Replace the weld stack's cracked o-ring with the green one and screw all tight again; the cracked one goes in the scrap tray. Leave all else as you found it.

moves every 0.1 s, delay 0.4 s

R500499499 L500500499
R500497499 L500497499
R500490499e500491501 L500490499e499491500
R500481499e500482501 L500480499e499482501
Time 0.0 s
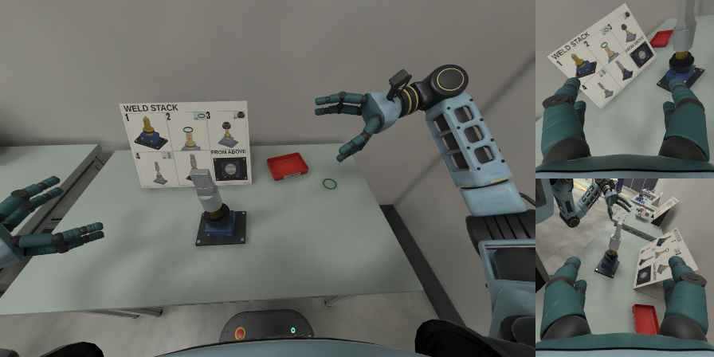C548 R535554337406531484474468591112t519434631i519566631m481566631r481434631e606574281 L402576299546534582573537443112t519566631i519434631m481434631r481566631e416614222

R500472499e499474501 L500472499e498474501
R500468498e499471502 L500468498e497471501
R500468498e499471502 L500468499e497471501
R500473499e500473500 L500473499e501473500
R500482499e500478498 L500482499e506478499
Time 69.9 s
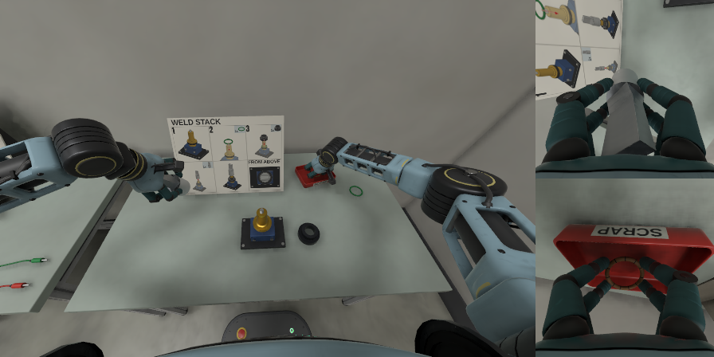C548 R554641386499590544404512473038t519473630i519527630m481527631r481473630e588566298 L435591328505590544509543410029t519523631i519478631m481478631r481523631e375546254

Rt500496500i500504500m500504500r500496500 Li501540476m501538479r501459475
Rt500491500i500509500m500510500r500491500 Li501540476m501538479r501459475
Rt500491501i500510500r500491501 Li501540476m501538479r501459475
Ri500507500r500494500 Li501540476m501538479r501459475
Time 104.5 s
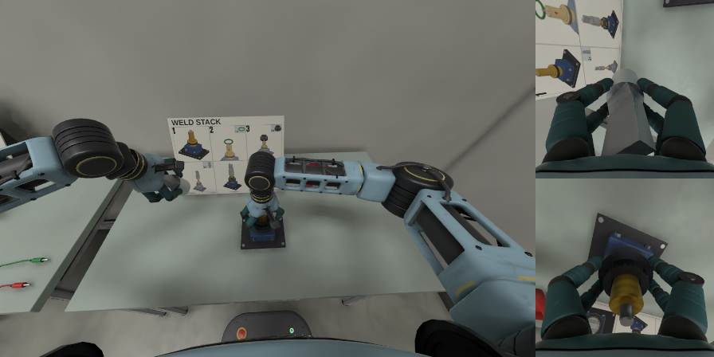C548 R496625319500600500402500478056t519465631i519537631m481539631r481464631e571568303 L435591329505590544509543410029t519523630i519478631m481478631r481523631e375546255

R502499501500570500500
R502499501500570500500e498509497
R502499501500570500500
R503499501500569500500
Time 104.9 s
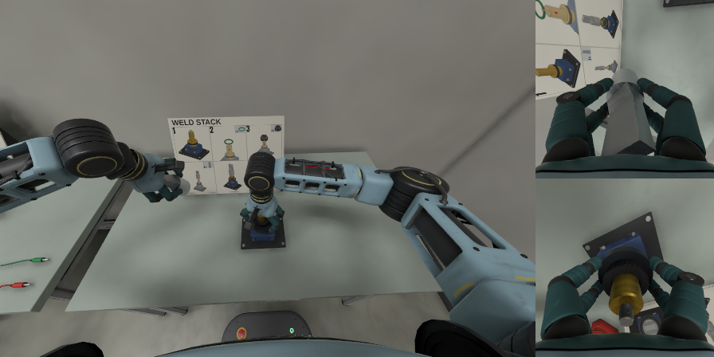C548 R496625319500600500416500554056t519465631i519537631m481538631r481464631e571572302 L435591329505590544509543410029t519523630i519478631m481478631r481523631e375546255

R503499501500569500500
R503499501500569500500
R503499501500569500500e497511496
R504499500500569500500
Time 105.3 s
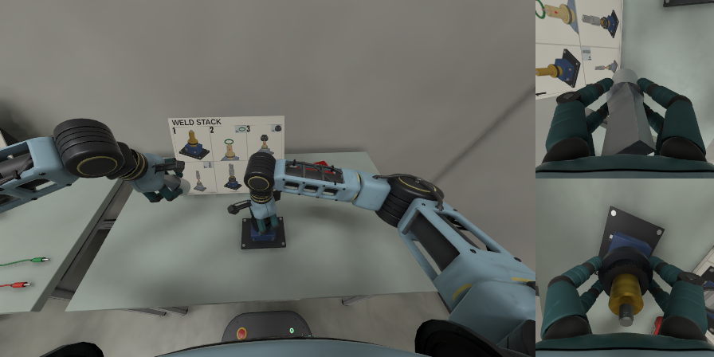C548 R496625319500600500480500598056t519465631i519537631m481538631r481464631e571576301 L435591329505590544509543410029t519523630i519478631m481478631r481523631e375546255

R504499500500566500500
R504499500500547500500
R504499499500526500500
hold
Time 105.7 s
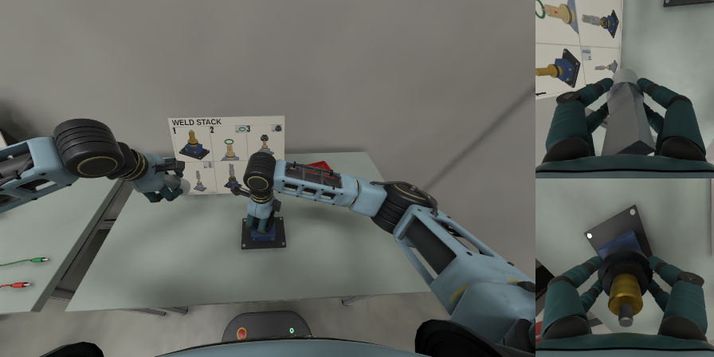C548 R496625319500600500556500583056t519465631i519537631m481538631r481464631e570580299 L435591329505590544509543410029t519523630i519478631m481478631r481523631e375546255

R503499499
hold
hold
R503499499500498500500t499515497i501477495m501476495r501523495
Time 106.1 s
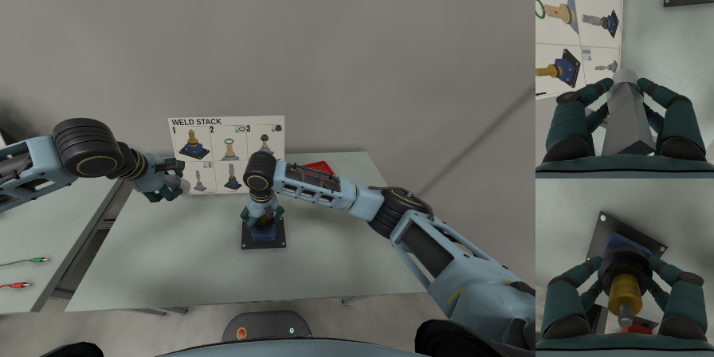C548 R496625319500600500590500545056t520464631i519536631m481538631r481463631e569583298 L435591329505590544509543410029t519523630i519478631m481478631r481523631e375546255

R503499499500496500500t500499500i500499500m500500499r500499500
R503499499500493500500t500498500i500502500m500502500r500498500
R503499499500488500500t500497500i500504500m500505500r500497500
R502499499500469500500t500493500i500509500m500510500r500493500
R502499498500448500500t499492500m500507500r500493500e503488505
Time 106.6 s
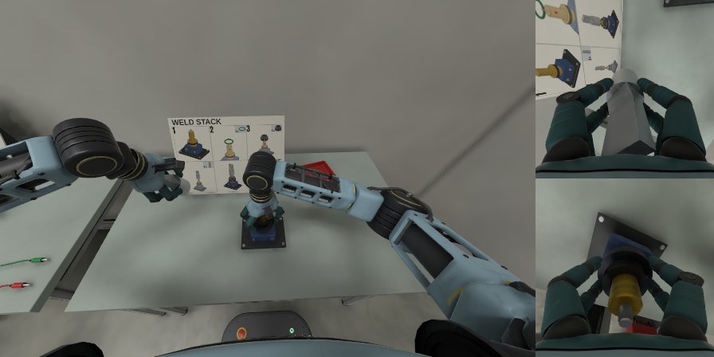C548 R496625319500600500590500544057t519463630i519537631m481538631r481462631e569582298 L435591329505590544509543410029t519523630i519478631m481478631r481523631e375546255

R501499498500432500500m500504500r500495500
R501499499500426501500t499498500r500499500
R501499499500425500500t500501500i500501500
R501499499500424500500e503484506
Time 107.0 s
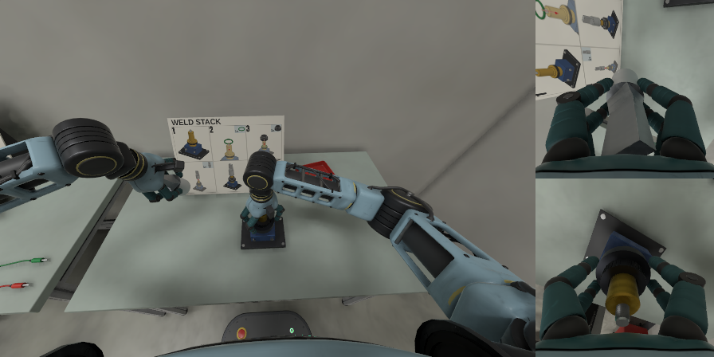C548 R496625319500600500579500562070t520457631i519542631m481544631r481456631e569581299 L435591329505590544509543410029t519523630i519478631m481478631r481523631e375546255

R501500499500424500500
R501499499499424500500
R501499499499425500500
R501499499500425500500
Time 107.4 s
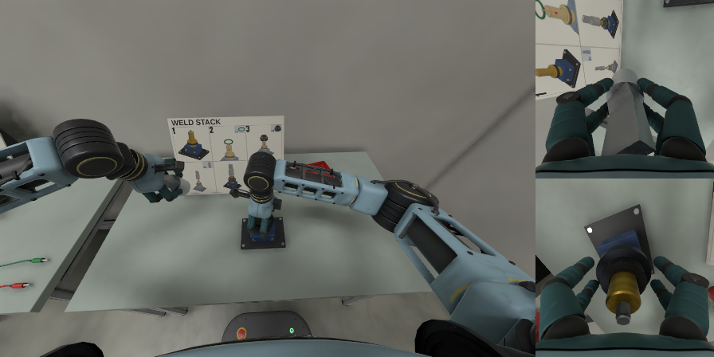C548 R496625319500600501507499600077t519453631i519546631m481546631r481453631e570576301 L435592329505590544509543410029t519523630i519478631m481478631r481523631e375546254

R501499499500425500500
R501500499500424500500e500488504
R501499499500424500500
R501499499500424500500
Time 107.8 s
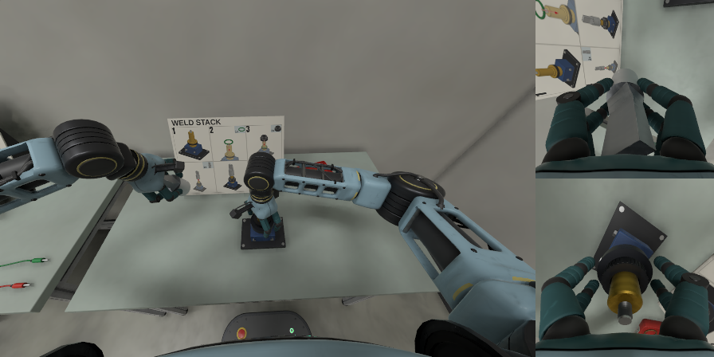C548 R496625319500600500428500569076t519454631i519546631m481546631r481453631e571572302 L435592329505590544509543410029t519523630i519478631m481478631r481523631e375547254

R501499499500425500500
R501500499500425500500
R501499499500425500500e499489503
R501499499500424500500
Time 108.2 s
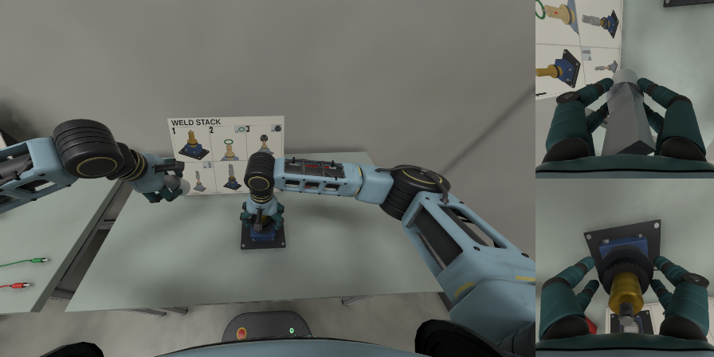C548 R496625319500600500401500489076t519454631i519546631m481546631r481453631e571568303 L435592329505590544509543410029t519523630i519478631m481478631r481523631e375546254

R501499499500424500500
R501499499500424500500
R501499499500424500500
R501499499501428500500e499490502
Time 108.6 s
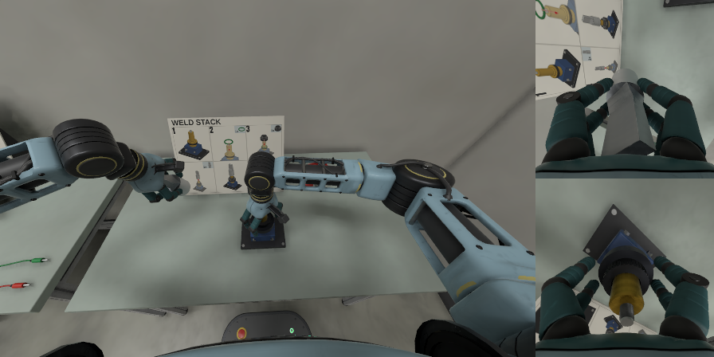C548 R496625319500600500444500417076t519454631i519546631m481546631r481453631e571565304 L435591329505590544509543410029t519523630i519478631m481478631r481523631e375546254

R502500499501449500500
R502500498500472500500
hold
R501499499
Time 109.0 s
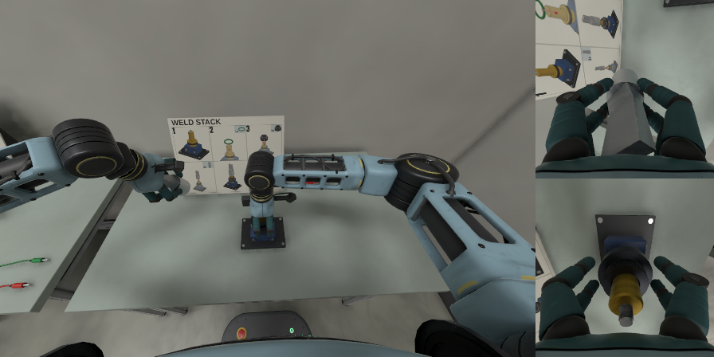C548 R496625319500600500528500404076t519454631i519546631m481546631r481453631e571563305 L435591329505590544509543410029t519523630i519478631m481478631r481523631e375546254

hold
hold
R501499499501502500500t500513501i500488500m500488500r500512500
R500500499501504500500
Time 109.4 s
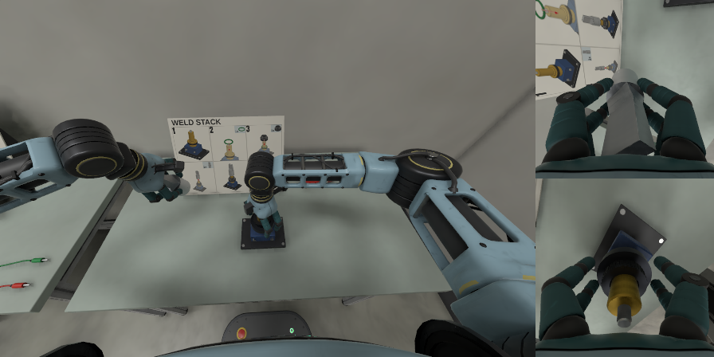C548 R496625319500600500559500419076t519454631i519546631m481546631r481453631e571561305 L435591329505590544509543410029t519523630i519478631m481478631r481523631e375546254

R501500499500507500500t500512500i500488500m500488500r500512500
R501500499500512500500t500500499i500499500m500499500r500501500
R501499498500529500500t500511498i500483498m500481498r500517498
R501499499500547500500t500523495i500466491m500464491r500534491
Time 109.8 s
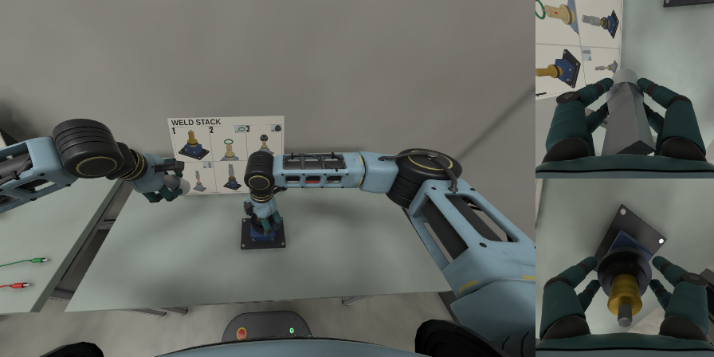C548 R496625319500600500558500418060t519463631i519539631m481540631r481460631e571561305 L435591329505590544509543410029t519523630i519478631m481478631r481523631e375546254

R501500499500562501500t500530491i500455483m500454483r500545483
R501499499500568501500
R501499499501570500500t499528492r500543484
R500499499500570500500e499505499
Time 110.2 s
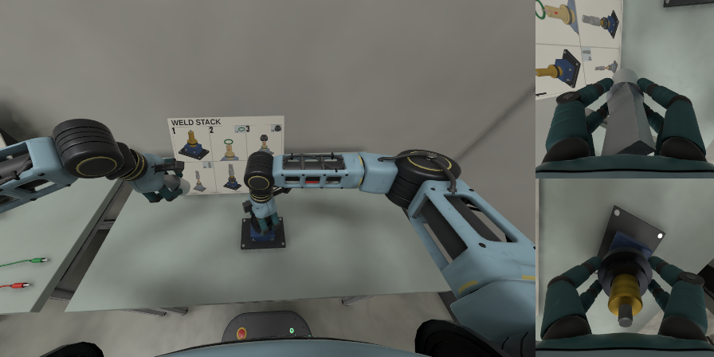C548 R496625319500600500533500406057t519464631i519537631m481538631r481462631e571562305 L435591329505590544509543410029t519523630i519478631m481478631r481523631e375546254

R500499499500570500500m500455483
R500499500500570500500
R500499500501570500500
R500499500501570500500
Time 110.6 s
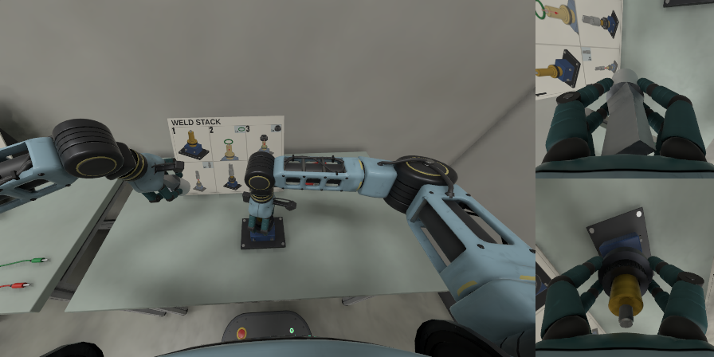C548 R496625319500600500456500410056t519465630i519537631m481538631r481463631e571566304 L435591329505590544509543410029t519523630i519478631m481478631r481523631e375546255

R501499501500570500500
R501499501500570500500e499508498
R501499501500570500500 L501498499
R501499501500570499500
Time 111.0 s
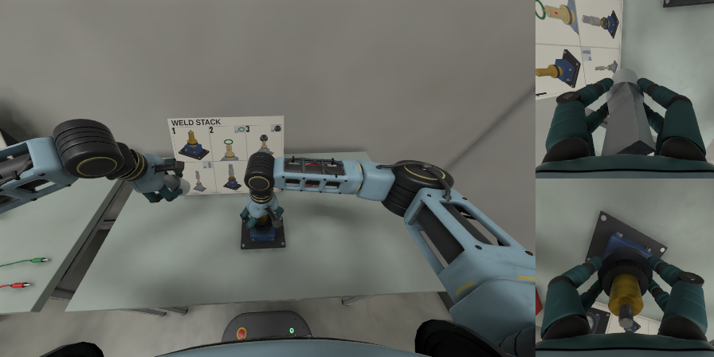C548 R496625319500600500405500470056t519465630i519537631m481538631r481463631e571568304 L435591329504590544509543410029t519523630i519478631m481478631r481523631e375547255

R502499501500570499500
R502499501500570500500
R502499501500570500500e498509497
R503499501500570500500
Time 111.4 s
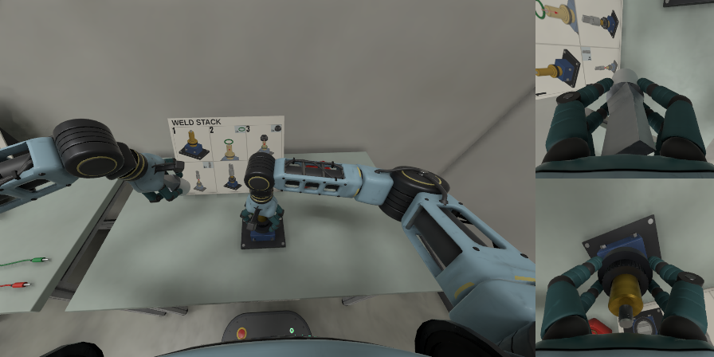C548 R496625319500600500412500548056t519465630i519537631m481538631r481463631e571571303 L435591329505590544509543410029t519523630i519478631m481478631r481523631e375547255

R503499501500570499500 Lt499475491i500540475r500458474
R503499501500570499500
R503499500500570500500e497511496
R503499500500570500500
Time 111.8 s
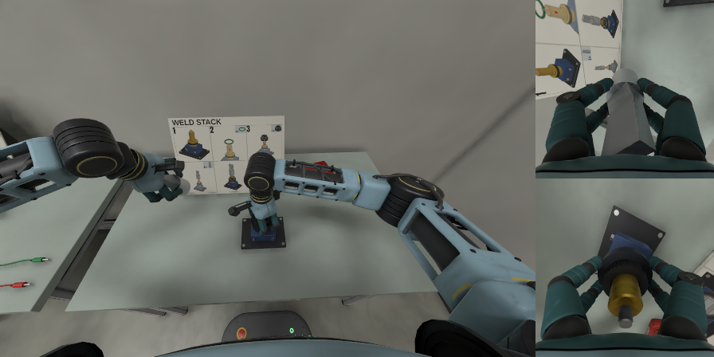C548 R496625319499600500473500596056t519465630i519537631m481538631r481463631e571575301 L435591329505590544509543410029t519523630i519478631m481478631r481523631e375546255

R503499500500570500500
R503499499500567500500
R503499499500548500500
R503499499500526500500
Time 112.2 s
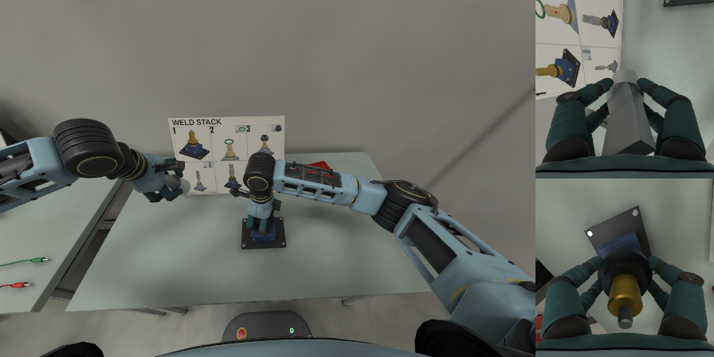C548 R496625319500600500551500586056t519465630i519537631m481538631r481463631e570579300 L435591329505590544509543410029t519523631i519478631m481478631r481523631e375546255

hold
hold
hold
hold
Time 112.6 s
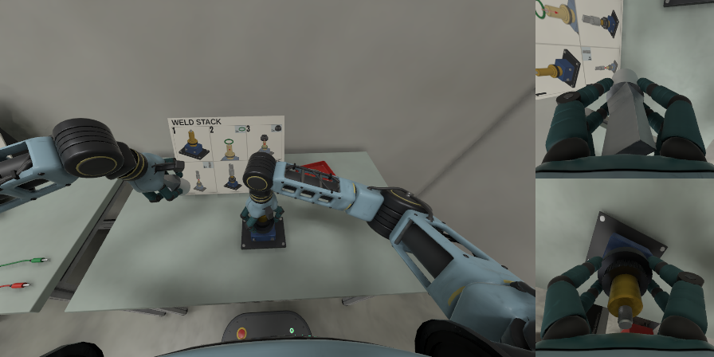C548 R496625319500600500591500541055t519465630i519537631m481537631r481463631e569583298 L435591329505590544509543410029t519523631i519478631m481478631r481523631e375546255

R503499499500498500500t499515497i500476495m500476495r500524495
R503499499500496500500t500501500i500501500m500501500r500501500
R503499498500493500500t500498500i500502500m500502500r500498500
R502499498500488500500t500497500i500504500m500504500r500497500
R502499498500469500500t500491500i500509500m500509500r500492500e503491504
R502499499500448500500t499491500i500509500m500508500r500492500
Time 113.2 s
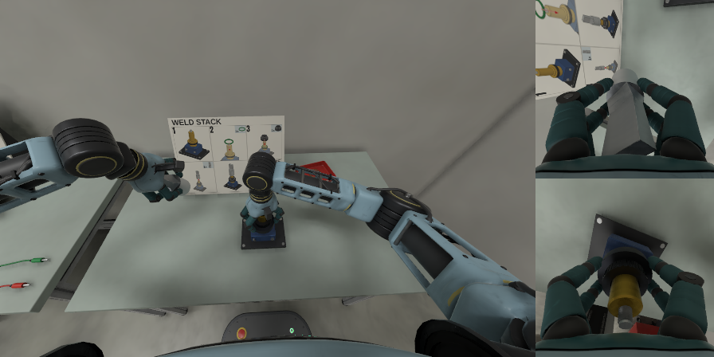C548 R496625319500600500592500540057t519464630i519537631m481538631r481462631e569583298 L435591328505590544509543410029t519523631i519478631m481478631r481523631e375546255

R501499499500432501500i500505500m500504500r500495500
R501500499500426500500t499498501r500499500
R501499499500425500500t500501501r500501500
R501499499500425500500e502485506
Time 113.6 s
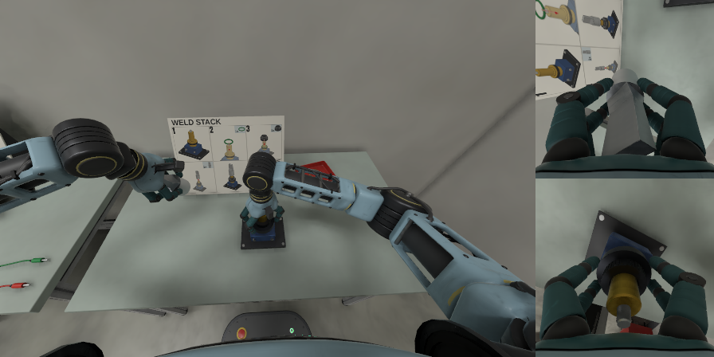C548 R496625319500600500582499558070t519457631i519543631m481544631r481456631e569581299 L435591329505590544509543410029t519523631i519478631m481478631r481523631e375546255

R501499499499425500500t500501500
R501499499499424500500
R501499499499424500500
R501499499500424500500e501487504
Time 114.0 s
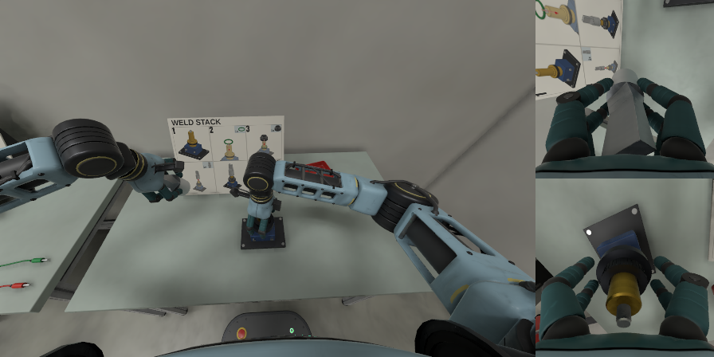C548 R496625319500600501512499599077t519453631i519546631m481546631r481453631e570576301 L435591329505590544509543410029t519523631i519478631m481478631r481523631e375546254

R501499499500425500500
R501500499500425500500
R501500499500425500500
R501500499500425500500
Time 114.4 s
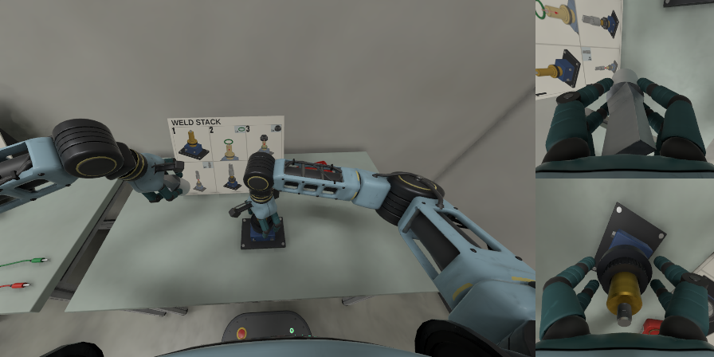C548 R496625319500600500431500573076t519454631i519546631m481546631r481454631e570572302 L435591329505590544509543410029t519523631i519478631m481478631r481523631e375546254

R501499499500424500500e501489503
R501499499500424500500
R501499499500424500500
R501499499500425500500
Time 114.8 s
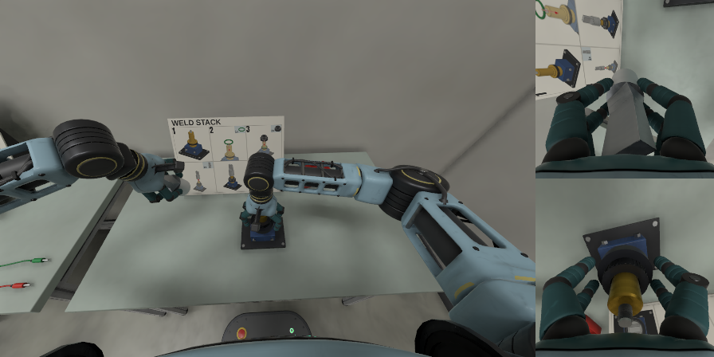C548 R496626319500600500400500495076t519454631i519546631m481546631r481454631e571569303 L435592329505590544509543410029t519523631i519478631m481478631r481523631e375547254

R501499499500425500500
R502499499500425500500e500491502
R501499499500424500500
R501499499500428500500
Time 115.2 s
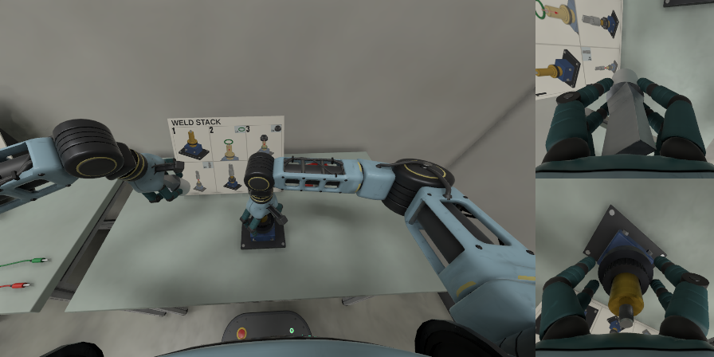C548 R496625319500600500440500420076t519454631i519546631m481546631r481454631e571566304 L435591329505590544509543410029t519523631i519478631m481478631r481523631e375546254

R501499499500449500500
R501499499500472500500
hold
hold
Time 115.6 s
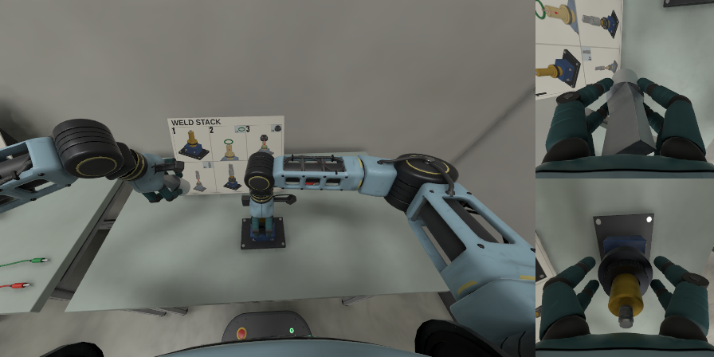C548 R496625319500600500522500403076t519454631i519546631m481546631r481454631e571563305 L435591329505590544509543410029t519523631i519478631m481478631r481523631e375546254

hold
hold
R502500498501502500500t500512500i500489500m500489500r500512500
R502500498501504500500i500488500
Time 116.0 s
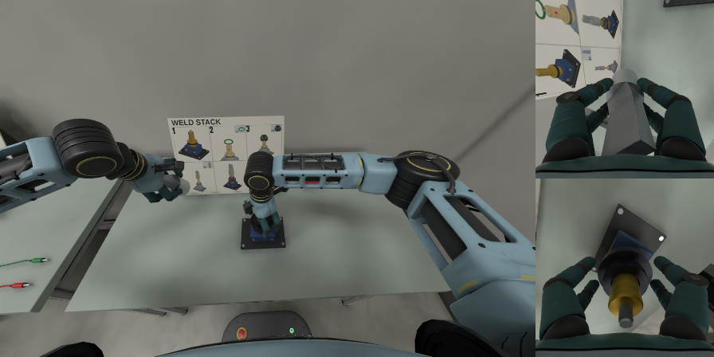C548 R496625319500600500554500416076t519454631i519546631m481546631r481454631e571562305 L435591329505590544509543410029t519523631i519478631m481478631r481523631e375546254

R502500498500507500500t500511500i500489500m500489500r500512500
R501499498500511500500t500504499
R501499498500528500500t500515497i500477496m500476496r500525496e500500500
R501499498500547500500t500526493i500461488m500460488r500541488
R501499498500561500500t500530492i500456484m500455484r500546484
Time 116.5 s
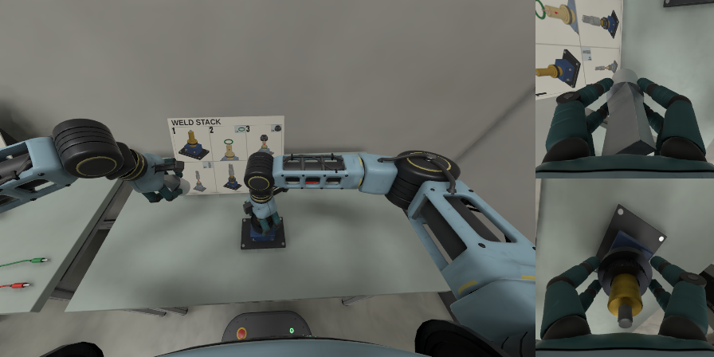C548 R496625319500600500552500415060t519462631i519539631m481540631r481460631e571562305 L435591329505590544509543410029t519523631i519478631m481478631r481523631e375546254

R501499499500567500500t500528492
R501499499500569500500r500545483
R501499499500569500500e500505499
R501499499500570500500
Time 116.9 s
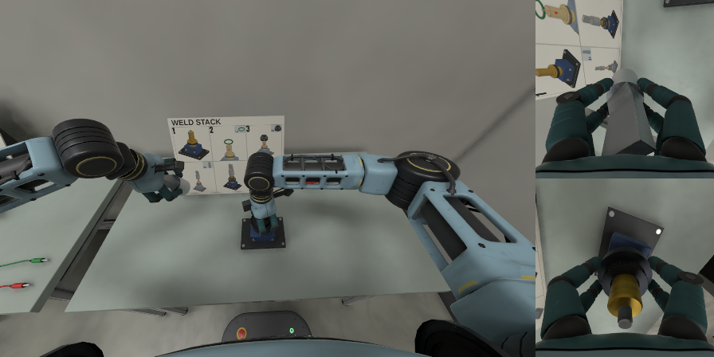C548 R496625319500600500519500402056t519465630i519537631m481538631r481462631e571563304 L435591328505590544509543410029t519523631i519478631m481478631r481523631e375546254

R501499499500569500500
R501499500500569500500
R501499500500569500500
R501499500500570500500
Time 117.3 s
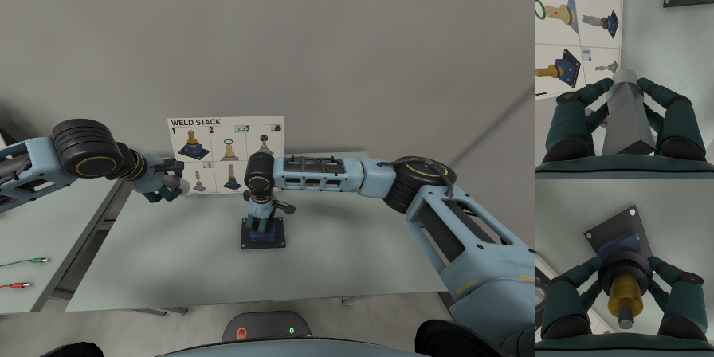C548 R496625319500600500444500417055t520465630i519537631m481538631r481463631e571566304 L435591328505590544509543410029t519523631i519478631m481478631r481523631e375546254

R501499500500570500500
R502499500500569500500e499507498
R502499500500569500500
R502499501500569500500
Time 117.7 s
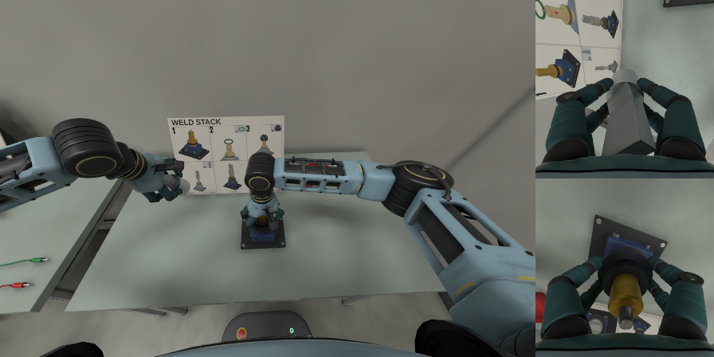C548 R496625319500600500402500482055t520465630i519537631m481538631r481463631e571569303 L435591329505590544509543410029t519523631i519478631m481478631r481523631e375546255

R502499501500570500500
R503499500500570500500
R503499500500569500500e498509497
R503499500500569500500
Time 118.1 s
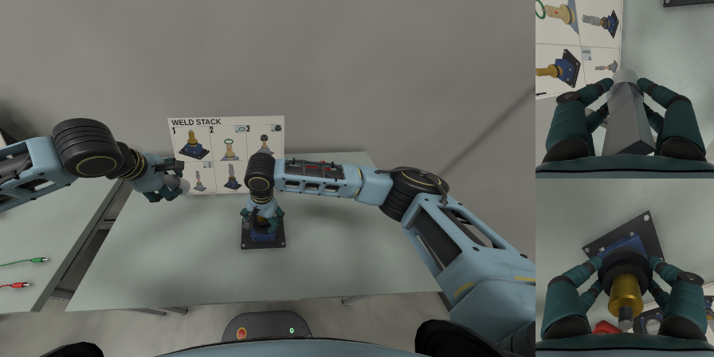C548 R496626319500600500419500558055t520465630i519537631m481538631r481463631e571572302 L435591329505590544509543410029t519523631i519478631m481478631r481523631e375546255

R503499500500569500500
R503499500500569500500
R504499500500569500500
R504499499500570500500
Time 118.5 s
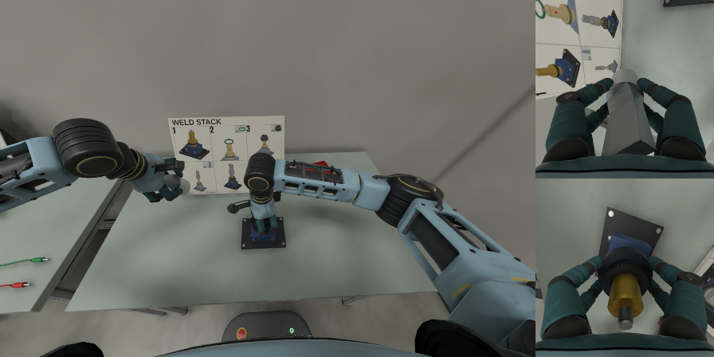C548 R496626319500600500485500599055t520465630i519537631m481538631r481463631e571575301 L435591329505590544509543410029t519523631i519478631m481478631r481523631e375546255

R504499499500566500500e497511495
R504499499500548500500
Rt499527493i501457484m501456484r501544484
hold
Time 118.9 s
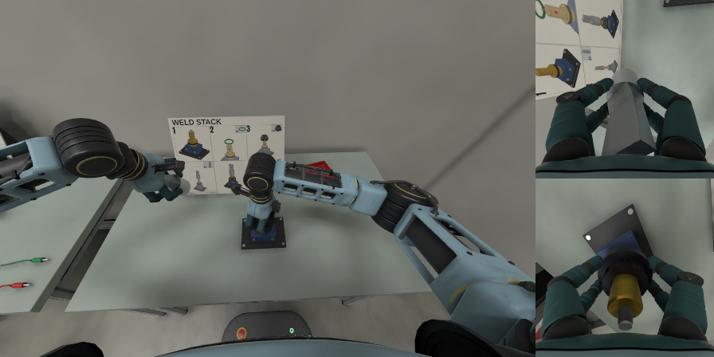C548 R496626319500600500560500580055t520465630i519537631m481538631r481463631e570580299 L435591329505590544509543410029t519523631i519478631m481478631r481523631e375546255

hold
hold
Ri501458485m501456484r501544484
Rt499514497i501477495m501476495r501524495
